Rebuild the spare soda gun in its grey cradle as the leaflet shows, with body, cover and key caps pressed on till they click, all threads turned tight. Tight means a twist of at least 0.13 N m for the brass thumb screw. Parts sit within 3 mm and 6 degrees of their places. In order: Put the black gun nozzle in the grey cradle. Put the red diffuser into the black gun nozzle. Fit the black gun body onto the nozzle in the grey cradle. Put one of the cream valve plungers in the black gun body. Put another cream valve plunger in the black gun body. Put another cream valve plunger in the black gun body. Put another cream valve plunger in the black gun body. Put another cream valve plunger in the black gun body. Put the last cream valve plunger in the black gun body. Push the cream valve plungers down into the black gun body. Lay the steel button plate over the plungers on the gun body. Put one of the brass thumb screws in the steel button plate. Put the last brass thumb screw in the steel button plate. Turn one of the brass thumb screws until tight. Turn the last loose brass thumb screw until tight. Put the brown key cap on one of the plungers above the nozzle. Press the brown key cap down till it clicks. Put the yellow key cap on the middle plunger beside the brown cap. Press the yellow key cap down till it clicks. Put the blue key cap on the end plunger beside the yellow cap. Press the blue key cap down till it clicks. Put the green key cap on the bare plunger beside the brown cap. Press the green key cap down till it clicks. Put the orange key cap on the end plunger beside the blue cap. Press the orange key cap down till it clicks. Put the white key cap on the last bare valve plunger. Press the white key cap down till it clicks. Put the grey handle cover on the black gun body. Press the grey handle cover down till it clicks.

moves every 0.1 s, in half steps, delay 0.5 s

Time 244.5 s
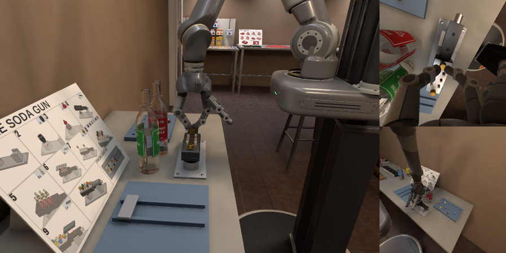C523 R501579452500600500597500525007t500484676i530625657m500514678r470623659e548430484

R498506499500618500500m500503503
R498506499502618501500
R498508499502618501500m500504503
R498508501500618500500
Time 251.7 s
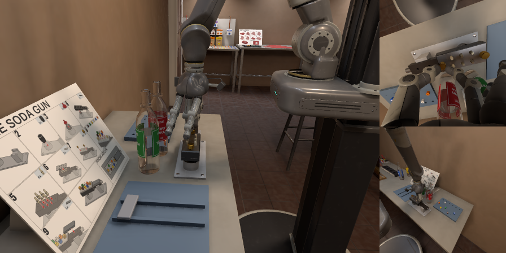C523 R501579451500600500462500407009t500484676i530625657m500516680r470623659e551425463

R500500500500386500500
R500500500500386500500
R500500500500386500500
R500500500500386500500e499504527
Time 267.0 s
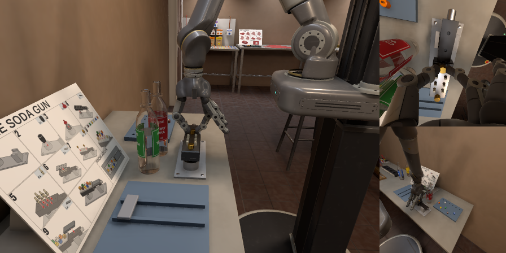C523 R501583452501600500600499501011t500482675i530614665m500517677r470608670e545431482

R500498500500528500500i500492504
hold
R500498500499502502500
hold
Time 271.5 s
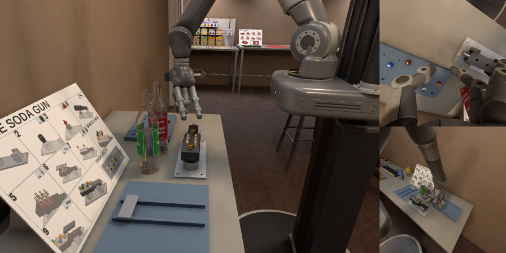C523 R490582494501600496534496406033t500471676i530622659m500527678r470625657e548434494

R470528556500516500500
R476524541501506502500
R485518525
R493512510
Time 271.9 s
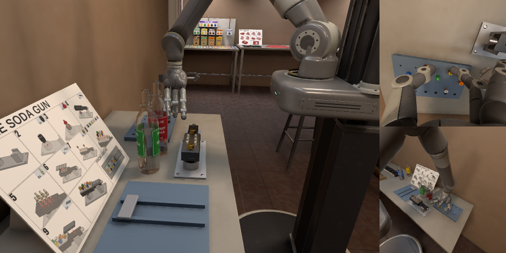C523 R482588509501600494505494400033t500471676i530622659m500527678r470625657e543441501

R497504503
hold
hold
hold
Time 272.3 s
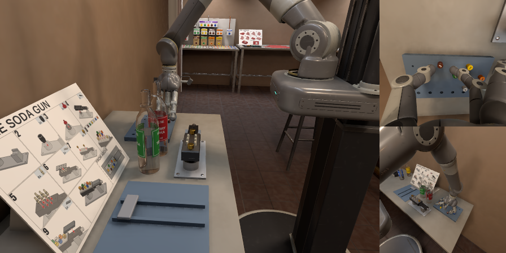C523 R475594520500600494494494400033t500471676i530622659m500527678r470625657e538449507

hold
hold
hold
R500510500t500505500i500502498m500494500
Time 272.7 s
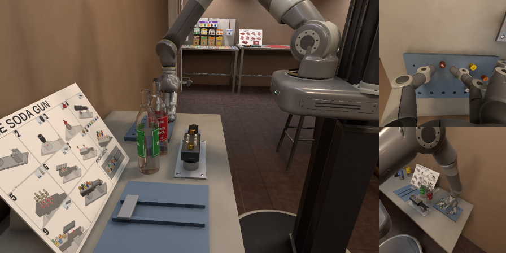C523 R475595521499600494495494400033t500471676i530622659m500527678r470625657e537451508

R501520498
R501522498t500505500
R500516500t500505500i500503497m500494500
R500510500t500505500m500494500
R500508500t500505500m500494500
Rt500505500m500494500
R502504501t500501500m500498499
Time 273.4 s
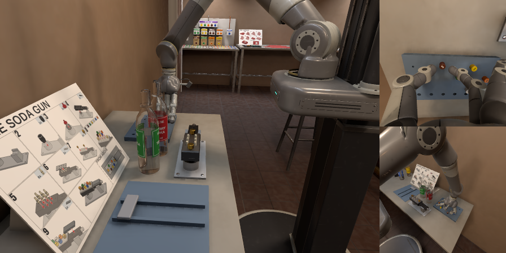C523 R475597520500600494495494400026t500474676i530622660m500523678r470625657e536452509

Rt500503499i500502498m500493497r500497502
Rt500506497i500498501m500489495r500493506
R500502500t500507497i500494505m500488495r500493506
Rt500508497i500493505m500488495r500492506
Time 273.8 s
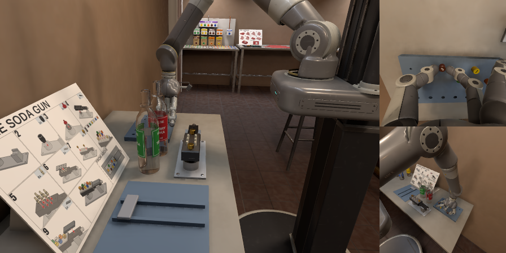C523 R475600520499600494495494400014t500479676i530621660m500517678r470625657e535454509

R500500500i500495504m500488496r500492506
R500496500i500496503r500492506
R502490501i500494504r500492505
R507476496i500497502r500492505
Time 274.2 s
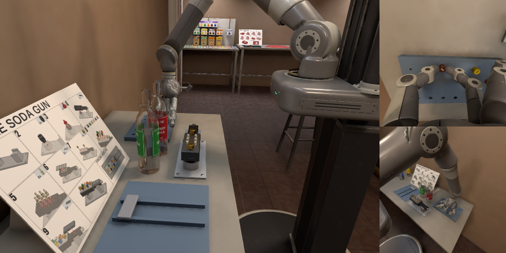C523 R475600520499600494495494400013t500480676i530620661m500516678r470623658e535454509

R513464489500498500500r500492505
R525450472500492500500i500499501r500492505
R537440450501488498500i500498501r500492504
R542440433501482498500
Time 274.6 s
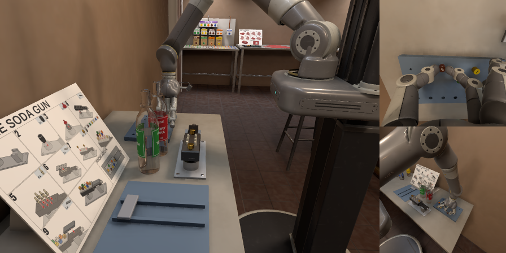C523 R475600520499600494495494400012t500480676i530611668m500516678r470612667e535454509

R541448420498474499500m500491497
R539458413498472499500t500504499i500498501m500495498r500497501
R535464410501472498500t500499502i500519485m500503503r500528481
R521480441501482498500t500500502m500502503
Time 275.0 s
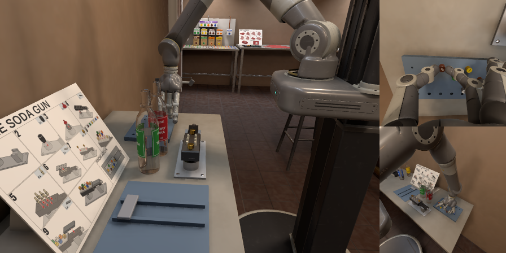C523 R478592517499600494498494400012t500480676i530608670m500515678r470602673e540447506

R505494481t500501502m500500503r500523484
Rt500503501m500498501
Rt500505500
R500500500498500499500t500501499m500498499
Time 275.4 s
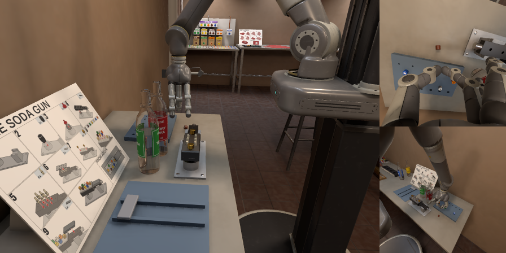C523 R487580501500600495515495401000t500486674i530605672m500506675r470596676e549434496

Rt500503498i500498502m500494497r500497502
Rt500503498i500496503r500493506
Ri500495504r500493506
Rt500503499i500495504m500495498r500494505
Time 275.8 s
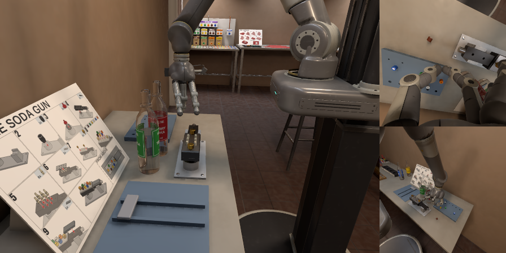C523 R490578493501600495523495403000t500486676i530624657m500508678r470624657e551431492

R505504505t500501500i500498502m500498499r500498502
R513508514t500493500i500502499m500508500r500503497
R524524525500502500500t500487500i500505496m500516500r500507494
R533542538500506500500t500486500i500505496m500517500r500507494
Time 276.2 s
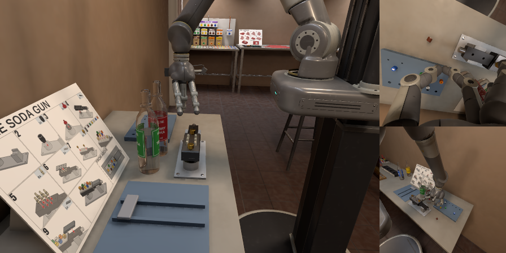C523 R490578493502600494523494403000t500487676i530623658m500507678r470623658e551432493

R530538533500528500500
R517522519502554501500t500495500
R509510507502568501500
R505506504502572501500
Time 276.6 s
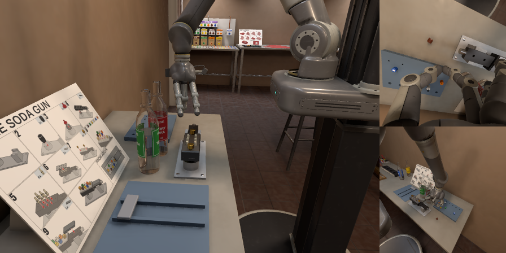C523 R491578494502600494523494403000t500487676i530619661m500507678r470617663e551432494

R505506505502570501500
R505506505500570500500
R503506503501570498500
R503506503501572498500
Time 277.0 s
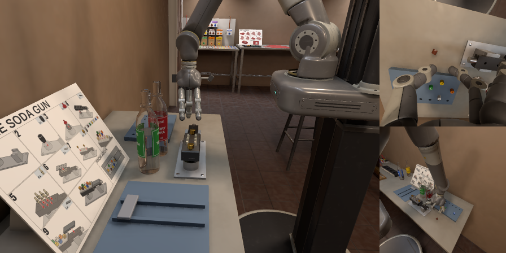C523 R497586501500600494501494400028t500473676i530625657m500525678r470625657e550434497

R503506503502572499500
R505506504502570499500
R503506503500570500500
R505506504500570500500
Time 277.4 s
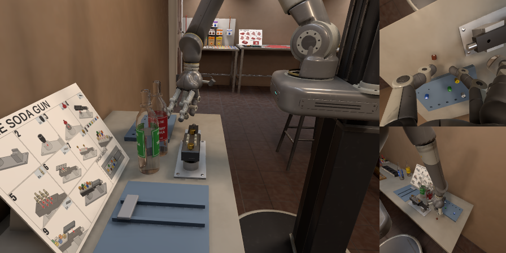C523 R498587502497600496448495415029t500473676i530625657m500525678r470625657e548433492

R505506505501570498500
R503506503501570498500
R503506503501570498500
R503506503500570500500
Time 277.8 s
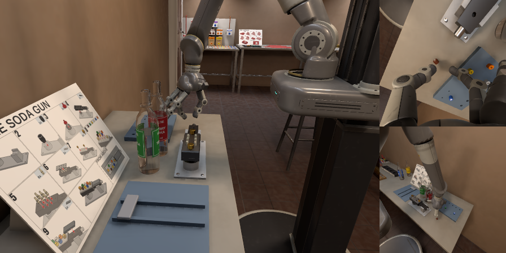C523 R499589503497600498410496456029t500473676i530625657m500525678r470625657e544433486

R503506503500570500500
R503508503501570498500
R503508503501570498500
R503506503500570500500
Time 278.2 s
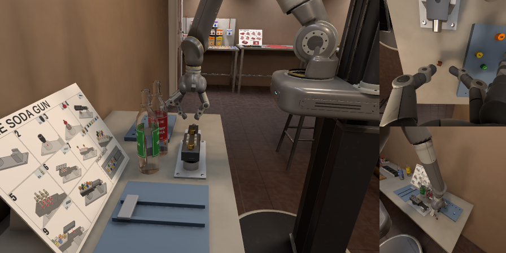C523 R500590504497600500401497510029t500473676i530625657m500525678r470625657e541433481

R503506505500570500500
R503508505498570499500
R501508502498570499500
R503506503500570500500
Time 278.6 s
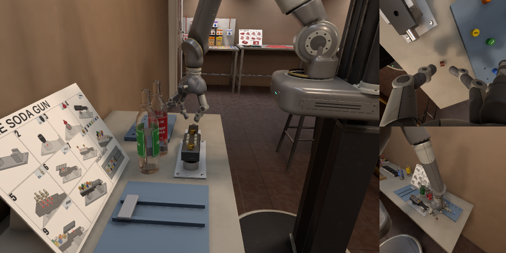C523 R501592505498600501421498561029t500473676i530625657m500525678r470625657e537435476

R503508503500566500500e480512474
R503510503500560500500
R501508504500550500500
R503508503500540500500
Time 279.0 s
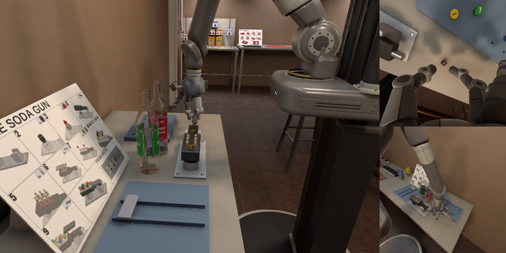C523 R501594506500600501465499594029t500473676i530625657m500525678r470625657e533437471

R503510503500524500500
R501512502500510500500
R501510502
hold
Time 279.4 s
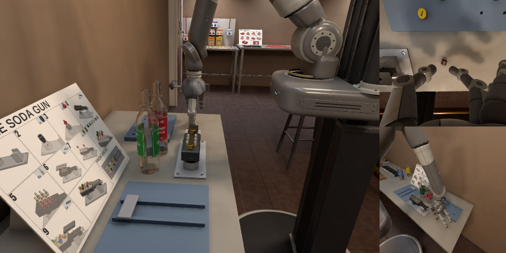C523 R502595506500600501516499599029t500473676i530625657m500525678r470625657e529440466

R501500498499500502500
hold
hold
hold
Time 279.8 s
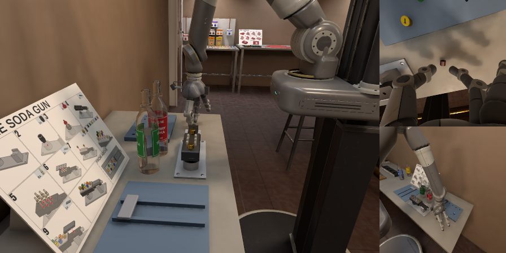C523 R502598507500600500537500593029t500473676i530625657m500525678r470625657e526442466

hold
R499508502
R498518501
R498522499
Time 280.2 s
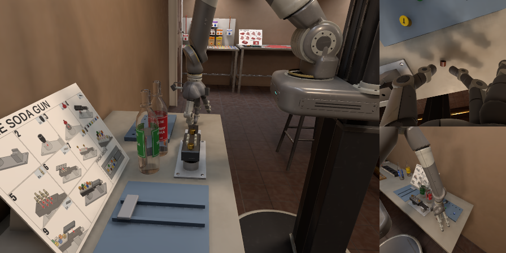C523 R502598507500600500537500593029t500473676i530625657m500525678r470625657e526442467

R499522498
R500518500
R500514500
R500510500
R500506500
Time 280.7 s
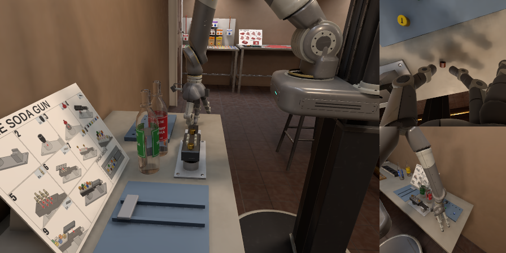C523 R502600507500600500537500593029t500473676i530625657m500525678r470625657e525443468

hold
hold
hold
Rt500505500m500496500
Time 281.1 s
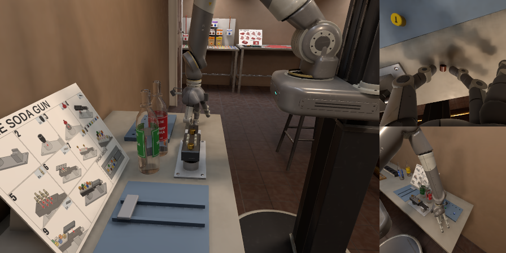C523 R502604507500600500537500593029t500473676i530625657m500525678r470625657e523446470

hold
Rm500496500
Rt500505500m500496500
Rt500505500m500496500
Rm500496500
Rt500505500m500496500
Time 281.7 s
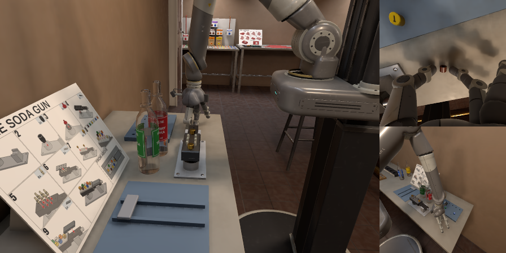C523 R502605507500600500537500593028t500473676i530625657m500525678r470625657e523446470

Rt500505500m500495500
Rt500501499m500497499r500499500
Rt500503498i500496504m500493497r500496504
Rt500506497i500493506m500489495r500493506
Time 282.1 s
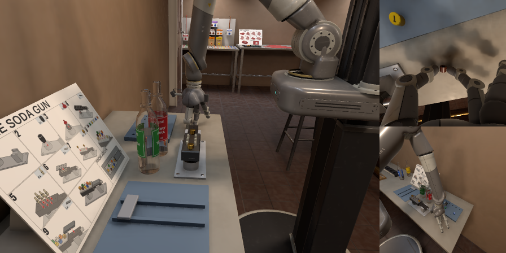C523 R502605507500600500537500593017t500479676i530625657m500520678r470625657e523446470

Ri500493506r500492506
Rt500508497i500492506m500490496r500490508
Ri500492506r500494505
Ri500492506r500497502
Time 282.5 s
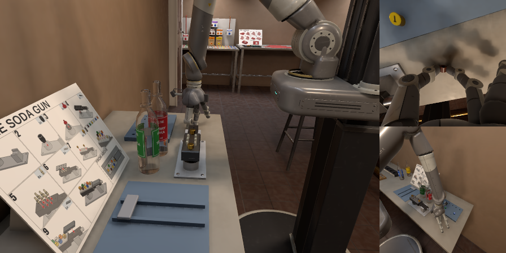C523 R502605507499600500537500593012t500482676i530625657m500518679r470624657e523446470

Ri500492505r500498501
Ri500492505r500498501
Ri500493504r500496502
Ri500493504r500495503
